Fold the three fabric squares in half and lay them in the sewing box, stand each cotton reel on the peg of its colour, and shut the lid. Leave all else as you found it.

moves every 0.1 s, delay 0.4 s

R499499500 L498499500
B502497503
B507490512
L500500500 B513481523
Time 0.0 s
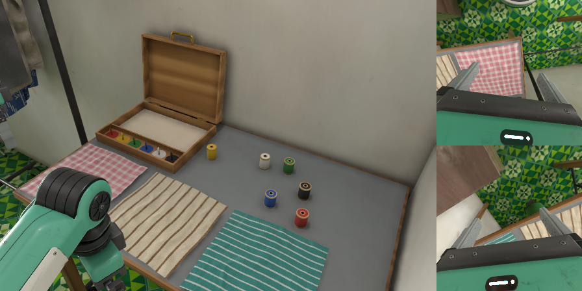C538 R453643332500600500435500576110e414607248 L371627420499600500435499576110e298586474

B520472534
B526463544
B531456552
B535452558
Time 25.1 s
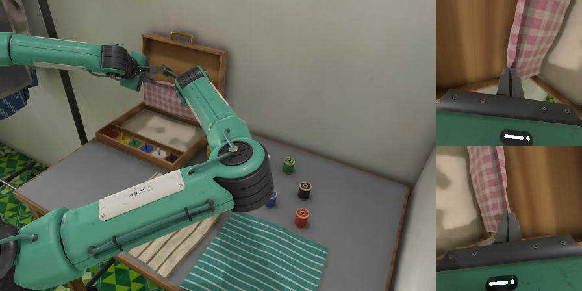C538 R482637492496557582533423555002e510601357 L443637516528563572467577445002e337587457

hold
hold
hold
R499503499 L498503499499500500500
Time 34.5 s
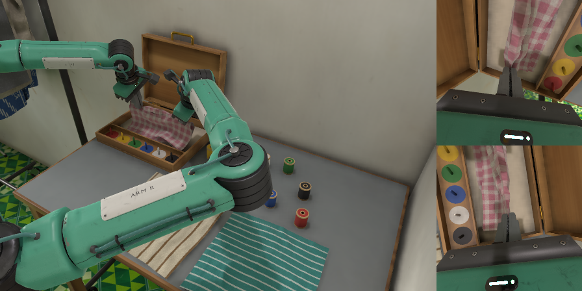C538 R473654477473584548548468582002e509604359 L434655501503594535452532418002e342596458

R506510509504500499500 L505510509504499499500
R505510509503500499500 L504510509503500499500
R504509509502499499500 L503509509503500499500
R504509508502500499500 L503508509
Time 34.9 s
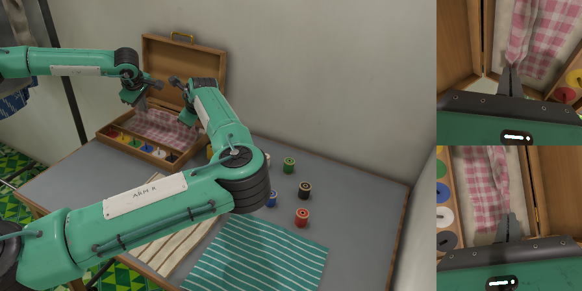C538 R476659481473581553547463580002e510608361 L437660505504592540453537420002e346599457

R504508507503500499500 L503509508502500499500
R504507506 L503508507502500499500
R503506506502500499500e498502506 L503506506502499500500
R502505506 L502506506502499500500
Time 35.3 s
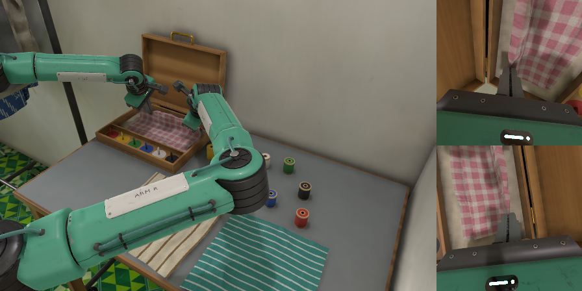C538 R478664486474579556546460579002e509610363 L439664510505590543453540421002e348603456

R502504504501500499500 L501505504502500499500
R501502502 L500502503
hold
L498499499
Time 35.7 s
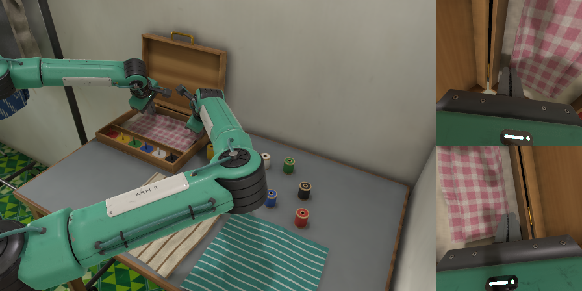C538 R480667489474578558546457578002e509612365 L441668513505589546454543422002e351606455

hold
hold
hold
R499498500501500500514 L498499500500500500514
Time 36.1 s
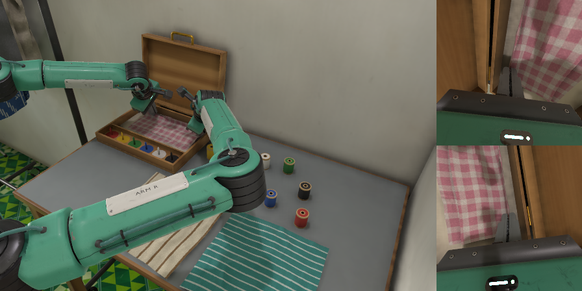C538 R480668489475577558546457578002e509612366 L441669513506588546454544423002e351607456

hold
R499499499 L499499499
hold
hold
hold
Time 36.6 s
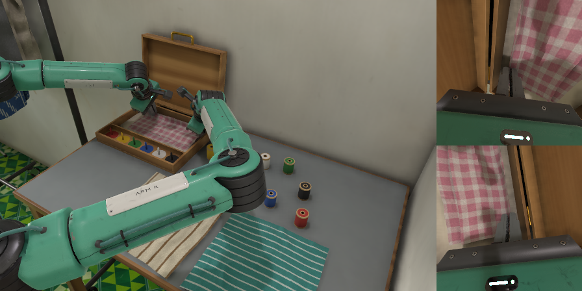C538 R480668490474577559546456577016e509612365 L441669514506588546454544423016e351607456

hold
hold
R498498499
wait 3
R498491499500500500503 L498491498500500500503
R497483498500500500505 L497483497500500500505
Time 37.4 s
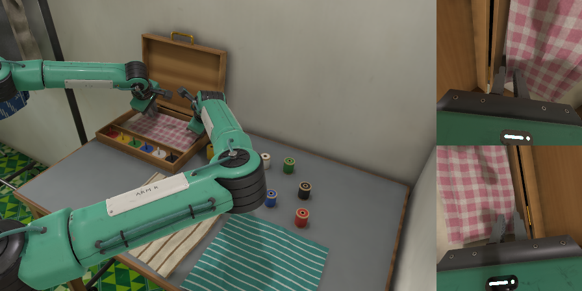C538 R480668489474577559546456577016e509612365 L441669514506588546454544423016e351607456

R496476495499500499500 L496476495
R496474492498500499505 L495475493499500500505
R494472487497501500500 L494472487497501500500
R493471482496501500506 L494471481495501500506
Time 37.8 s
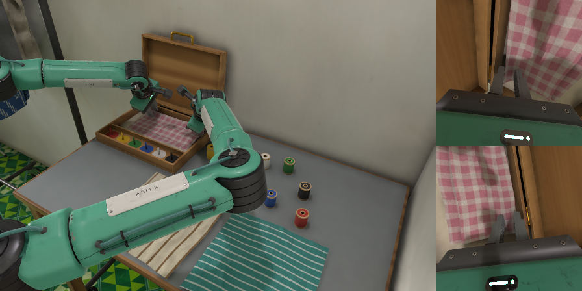C538 R480665489474577559546456577021e509611365 L441665513506588546454544423021e351605455

R492474476495501500500e500484490 L492474476494501500500
R492479472494502500505e501486487 L492479473494501499505
R493485469493501500500 L493485469493502499500
R494489468492501501506 L493490467492501500506e493490500
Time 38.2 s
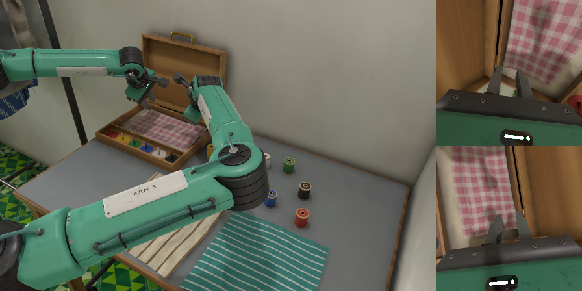C538 R478654484475579556546459579032e509606361 L439654508506590543453540421032e347598456

R495492466492501501500 L495493466492501501500
R496494465493501501504 L496494465493501500504
R497496466494500501500 L497495466493501500500
R498497468494500501503 L498496468494501500503
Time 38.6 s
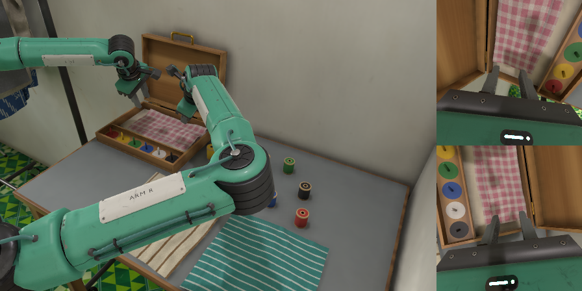C538 R475647471476584548548467581043e510602354 L437648495508594533452533418043e342592456

R499497473495500501500e503501484 L499498472495501500500
R498498478496500501500e502500487 L499499478496501500500
R498499487e501500493 L498499487497500500500
hold
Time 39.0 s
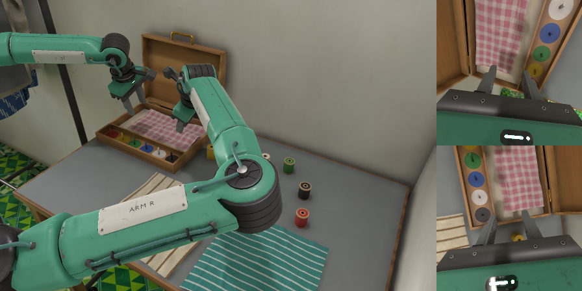C538 R475645457475588540549476584050e512602344 L436646481508597524451524416050e339589456

hold
hold
R500499491499500500500 L500499491499501500500
R502499481498501500500 L502499482498501500500
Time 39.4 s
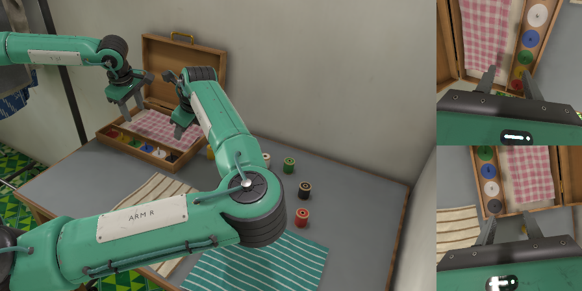C538 R475645451474589537549479584050e513602340 L436646475508598520451521416050e339588456

R503500472498501500500 L503500474498501499500
R504501467497501500500 L504500468497501499500
R504501463496501500500 L505501464495501499500
R505503459496501500500 L506503460495501499500
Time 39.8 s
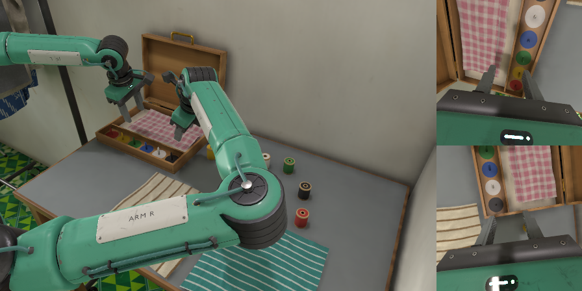C538 R475645447475590536550481584050e513603337 L436646472508598518450519416050e339588456

R505505456495500501500 L506506458495501500500
R506506454495500501500 L506507456494501500500
R506508456494501500500 L505508457493501499500
R505510457494501500500 L505510458493501499500
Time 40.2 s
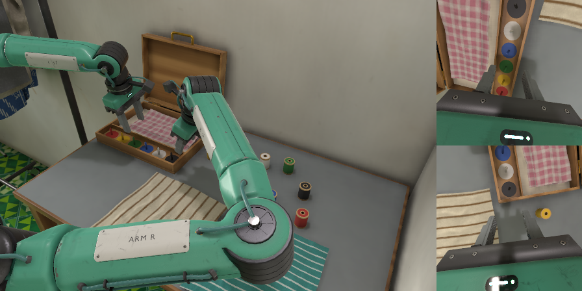C538 R478646432475591532551485584050e515609324 L439647457509599512449515415050e341588455

R504511459494501500500 L505511460493501499500
R505512461494501501500 L505512461494502499500e511507496
R504513464494501501500 L505513464494502499500
R503514467495501500500 L504514468494501499500
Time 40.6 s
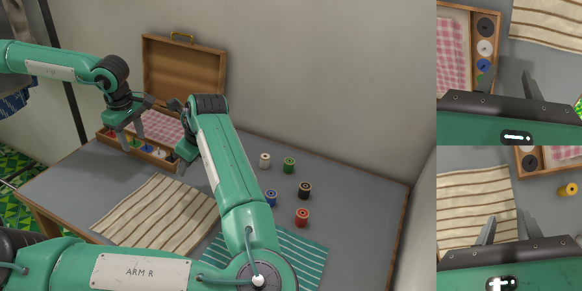C538 R481650412474593525552492585050e514618309 L442651438510599503448508415050e345591454

R503517472497501500500 L503518473
R503521476e490518478 L502522477
R502525480499500500500e491518480 L502525480
R501525484e491515482 L502524484
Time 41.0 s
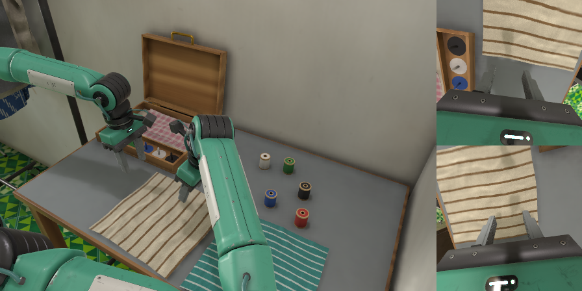C538 R483656397474595518554499584050e511626297 L445657422511599494446501416050e350594452

R501521488e493510488 L501520488
R500515492e495506492 L500516491499500499500
R499511495 L499512495
R499506499 L499506499
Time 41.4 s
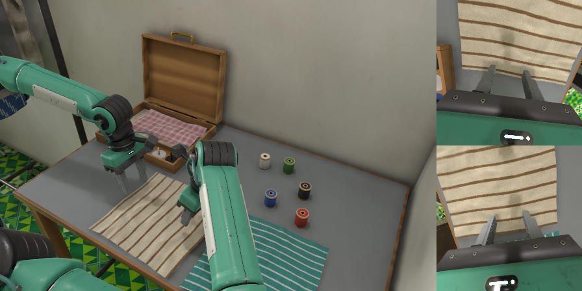C538 R484667388474595517554500584050e506634288 L446668414511599493446500416050e354598451

R499505499 L498505500
R499504499 L499504500
R499503500 L499503500
R499501500 L499501499
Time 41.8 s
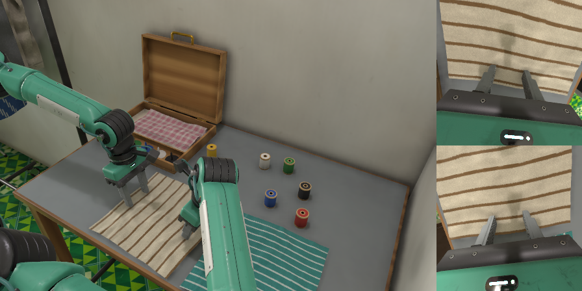C538 R485672386474595517554500584050e505636285 L446673412512599492446500416050e356601451

hold
hold
R499501500500500500492 L499501499500500500492
hold
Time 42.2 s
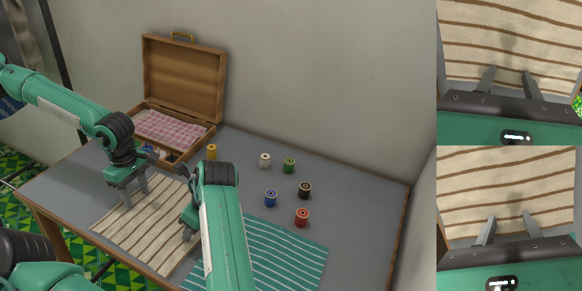C538 R485674386474595517554500584050e505636285 L446674412512599492446500416050e356602451

hold
hold
R499501499500500500492 L499501499500500500492
hold
hold
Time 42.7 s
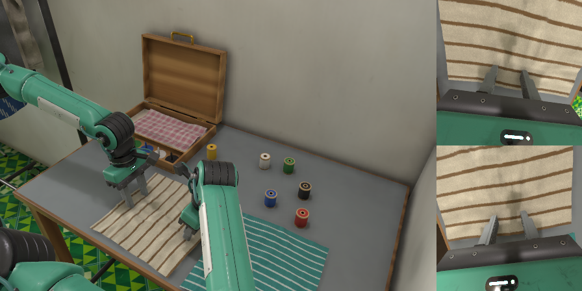C538 R485674386474595517554500584042e505636285 L446674412512599493446500416042e356602451

hold
R499501500500500500493 L499501500500500500493
hold
hold
hold
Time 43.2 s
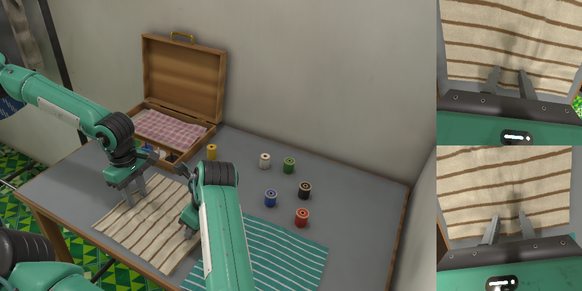C538 R485674386474595517554500584035e504636284 L446674412512599493446500416035e356602451

R499501499499500500492 L499501500500500500492
hold
R499501499500500500500
hold
R499501499500500500493 L499501500500500500493
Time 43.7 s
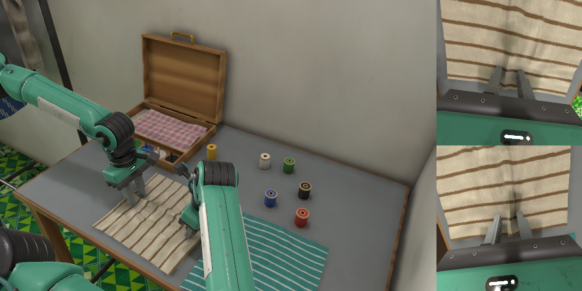C538 R485674386474595517554500584021e505636285 L446674412512599493446500416021e356602451

hold
hold
hold
R499501500499500500494 L499501499500500500494
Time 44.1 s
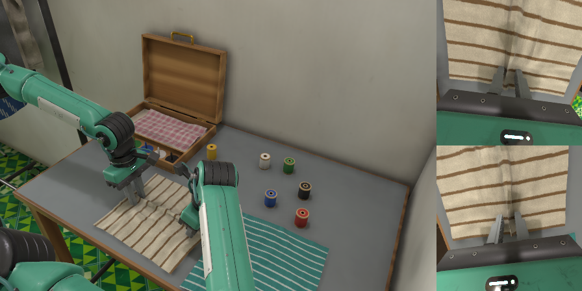C538 R485674386474595517554500584015e504636284 L446674412512599493446500416014e356602451

hold
R499501500500500500500
hold
hold
hold
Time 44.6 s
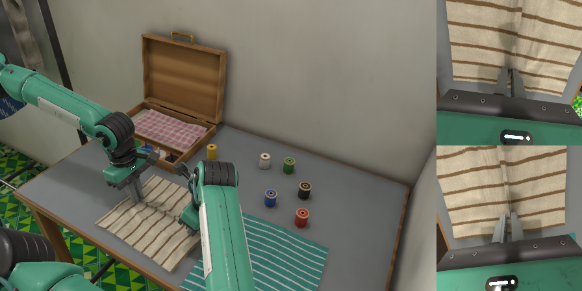C538 R485674386474595516554500584008e505636285 L446674412512599493446500416008e356602451

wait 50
R499496500 L499497499
R499491500 L499492499
R499487500500500500495 L499486500500500500495
R499484500500500500493 L498483500
R499481500 L499481500
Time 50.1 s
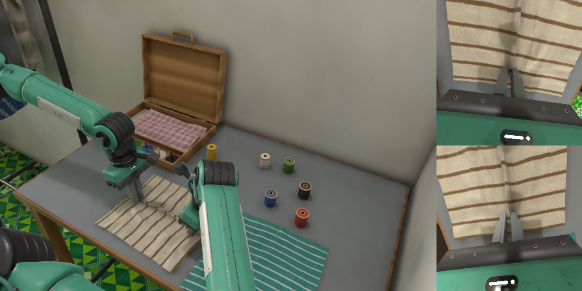C538 R485673386474595516554500584007e505636285 L446674412512599493446500416006e356602451

R499480500 L500479500
R499478501501500499500 L499478501
R499477501 L499477501501500500500
R499474502502500500500 L498475502502500499500
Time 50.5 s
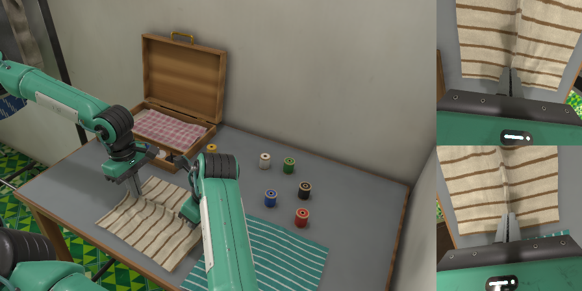C538 R485667386474595516554500584002e505635286 L446668412512599493446500416002e355598451

R498473504502500500500 L498474503502500499500
R498473506502500499500 L497473505502500499500
R497472508502500499500 L497472507502500499500
R496472509503499499500 L497472508503500499500
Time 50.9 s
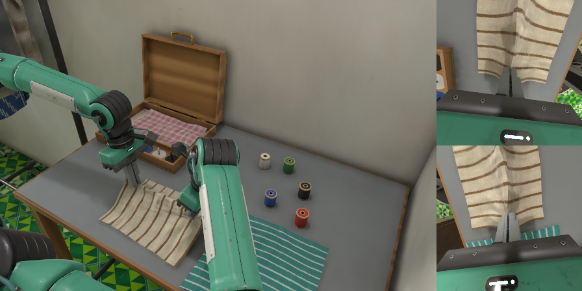C538 R485657387474595518554499584002e507633288 L447658413512599494446501416002e354594450

R496475509503499499500 L496475509503499499500
R496478510503500499500 L495478510503499499500
R496480512504500498500 L495481511504500499500
R495481514504499498500 L494482513505499499500e493486497
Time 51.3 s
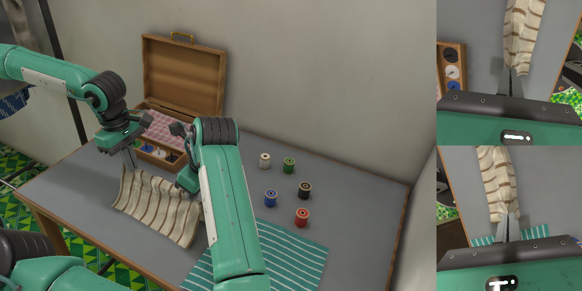C538 R484645390475595521553495584002e509629293 L446646416513599497446505416002e351588449

R494483516505499498500 L493483515505499499500e492486498
R493485518505500497500 L492485517505499498500
R492486519505500497500 L492487518505499498500
R492487519505499498500 L492488519505499499500
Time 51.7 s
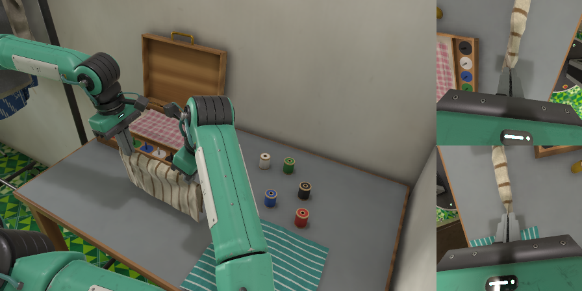C538 R483637395477594526553490584002e511625298 L444637421515599503447511416002e348582448

R492489519504499498500 L492489518505500499500
R493491518504500498500e501486512 L492491518505500499500
R492492517504500498500 L492493516504499499500
R493493514 L493494513503499499500
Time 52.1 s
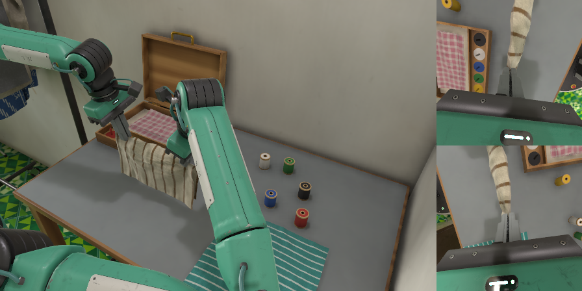C538 R480631404480593532551482584002e513619304 L441632429517598510449518416002e343578449

R495496511502500499500 L494495511502500499500
R497497507 L496497507
L498498502501500500500
L499499499
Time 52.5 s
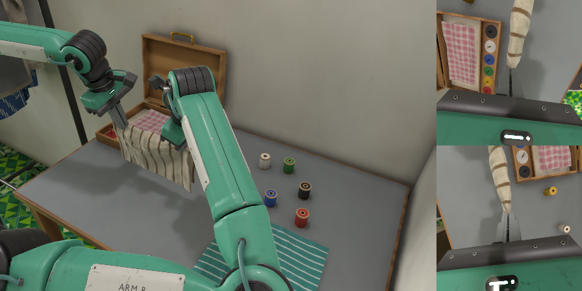C538 R477628411482592536551477583002e513614310 L438629436518597516450523417002e338576450

hold
R498499499
hold
hold
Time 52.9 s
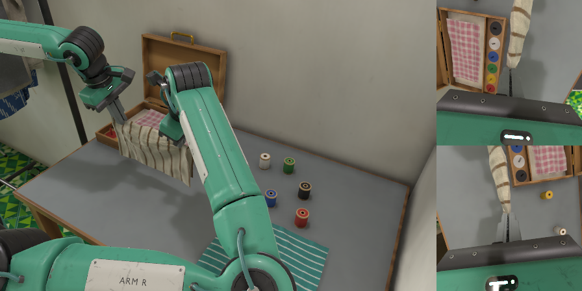C538 R477627413483591537551476583002e513613311 L438628438518597517449524417002e337576450

R499499499
hold
hold
hold
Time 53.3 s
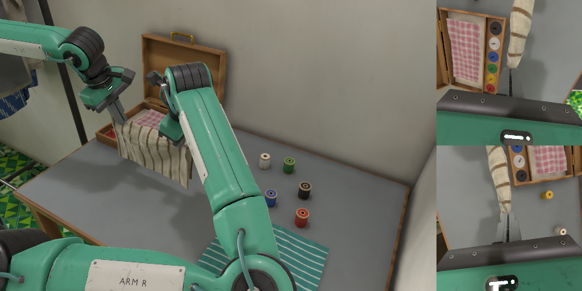C538 R477627413483591537551476583002e513613311 L438628438518597517449524417002e337576450

hold
hold
hold
hold
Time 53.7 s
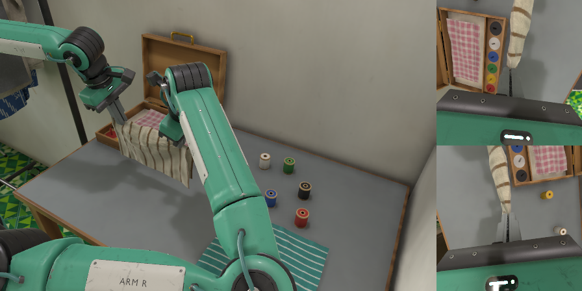C538 R477627413483591537551476583002e513613311 L438628438518597517449524417002e337576450

hold
hold
R497499502 L497498502
R496498506501499499500 L496498506501500499500
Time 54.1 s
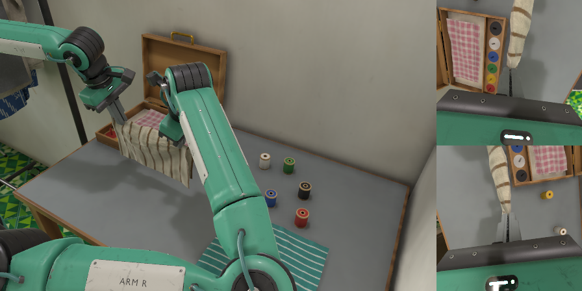C538 R477628413483591537551476583002e513613311 L438628438518597517449524417002e337576450

R494497510502499499500 L494498510502500499500
R492497513503500499500 L492498513503499499500
R492497515504500499500 L491497515504499499500
R491497518504499498500 L491497517504499499500
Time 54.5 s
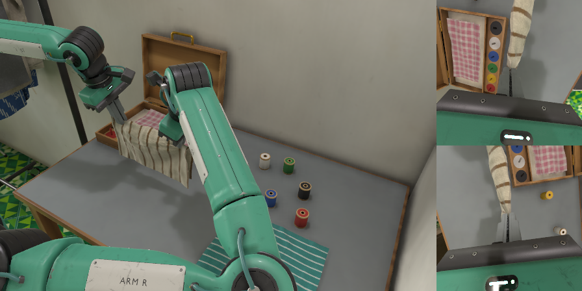C538 R476627414483591537550475583002e513612312 L437628439519597518449525417002e336576451

R491497520505499498500 L490497520504499499500
R490497523505500498500 L490498522505499499500
R491497525505500498500 L491497525506499498500
R491497527506499498500 L491497527506499498500
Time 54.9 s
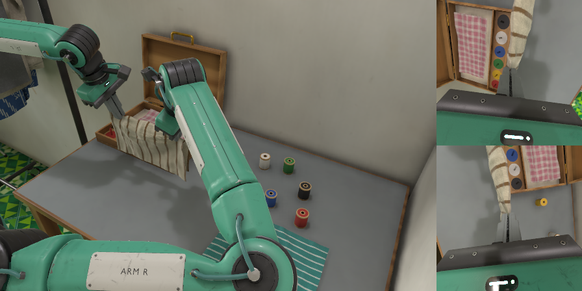C538 R473627421484590542549471582002e514609316 L434627446520595523451530418002e332575452

R492497528506499498500 L492498528506499498500
R493497529506499497500 L493498529506499498500
R495498530507499497500 L494498529507499499500e493499502
R496498530507500497500 L496497530507499498500e495498501
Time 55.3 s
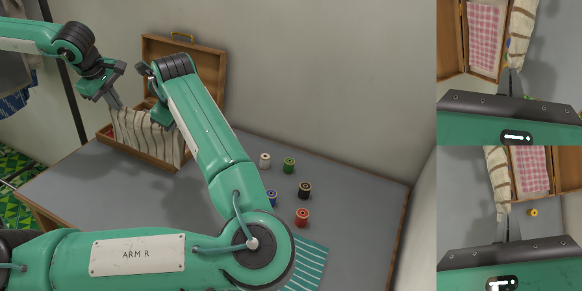C538 R470626432486587548548463580002e514604324 L431627457521593530453537420002e327575454

R498498530507500498500 L498497530507499498500
R500497530507499497500 L499498530507499498500
R502498531508499497500e497494518 L501499531508498498500
R503499532508499497500 L503500532509498498500
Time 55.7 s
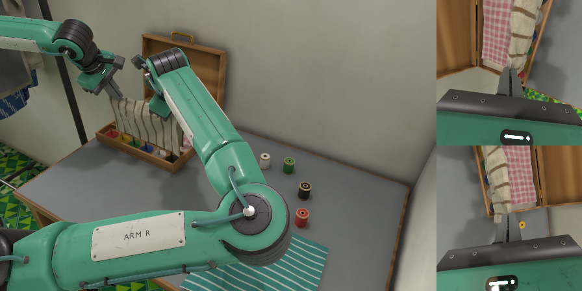C538 R468626445489582555545455577002e513601332 L429626470523589539455546423002e323574455

R504500533508499497500 L504500532509498497500
R505501533508499497500 L505500532509498497500
R506501531508499497500 L506501532508498498500
R507501529508499497500 L508502530508499498500
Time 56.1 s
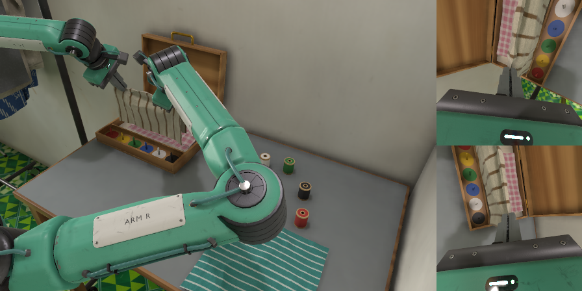C538 R469625459491576564542445572002e512598340 L429626484524583550458555428002e323576456

R509502526508499497500e497501514 L509502527508499497500
R510502524507499497500 L509502524508499498500
R510503521506500497500 L509503521506499498500
R510504519505500497500 L510505519505499497500
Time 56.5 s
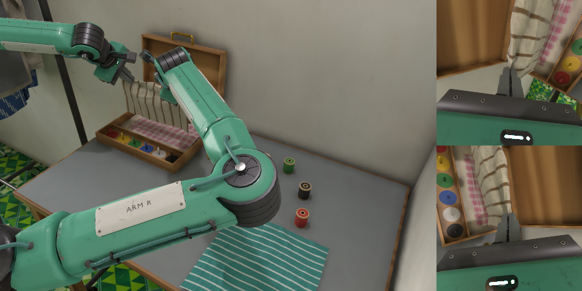C538 R472626473493569572539436566002e511599348 L433627498525576560461564434002e326578457

R509505517505500498500 L509506517505499497500
R508506515504499498500 L508505515505499498500
R507505512504499498500 L506505512504499499500
R505505510503500499500 L505505510503500499500
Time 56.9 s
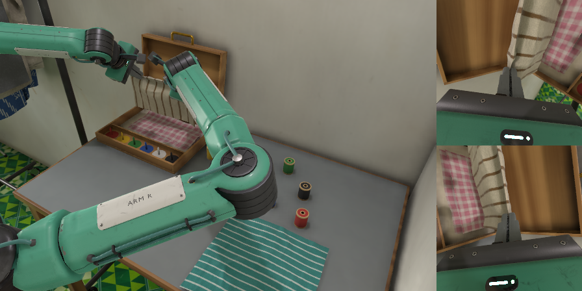C538 R477628483495563578535428560002e510600352 L437629508527570567465571440002e331582457

R503503507503500499500 L504503508502500498500
R502502505 L502502505
L500501502501500499500
hold
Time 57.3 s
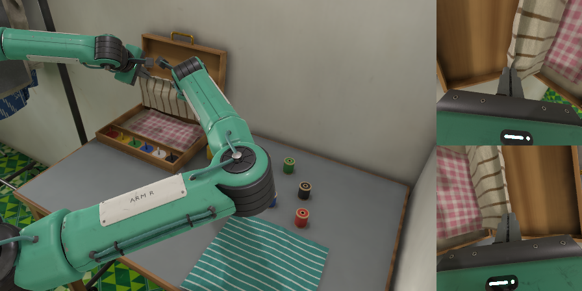C538 R480631489495559581533425557002e510602355 L441632514527565571466576444002e335586457

hold
hold
hold
hold
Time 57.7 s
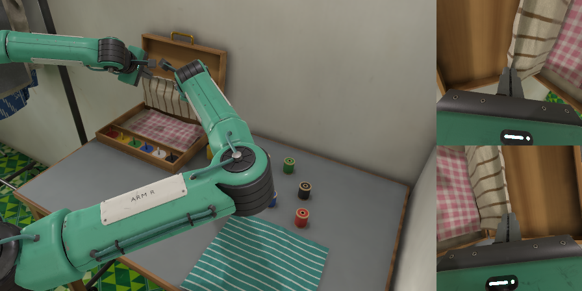C538 R481632491495557582533424556002e510603356 L442633515528564572468577445002e336587457

hold
hold
hold
hold
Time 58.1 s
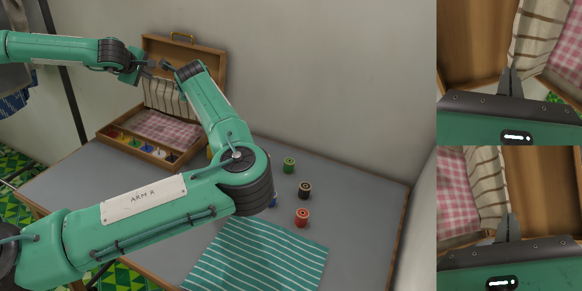C538 R481632491495557582533424556002e510603356 L442633515528564572468577445002e336587457

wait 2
R499503500 L499503500
R500507501 L499507501
R500510501 L499510501
R499510500e500501502 L499510499500500501500
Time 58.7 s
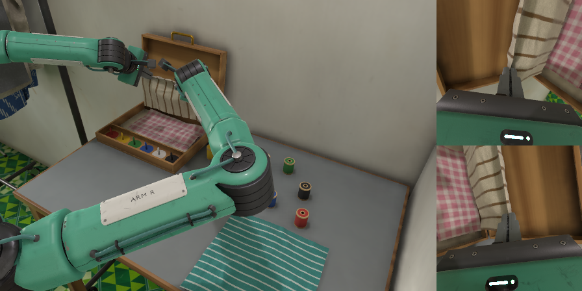C538 R481632491495557582533424556002e510603356 L442633515528564572468577445002e336587457

R496511496498500501500 L497510496498500502500
R494511492496500502500 L495511493496500502500
R493512490495500502500 L493512490495500502500
R493512490494500503500 L493512489494500503500
